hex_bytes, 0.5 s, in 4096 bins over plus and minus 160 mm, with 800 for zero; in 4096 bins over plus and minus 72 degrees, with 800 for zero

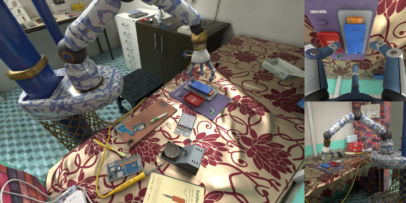R 233 442 603, 19 96 -19, 96 -14 26, 81, tips 0 -49 147, 42 24 147, -42 24 147. Base. Camera 541, -5 71 70, 100 6 0

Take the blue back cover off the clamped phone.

7C282797A8008008007E480084A7F57A87C87F38577C87F3800800800
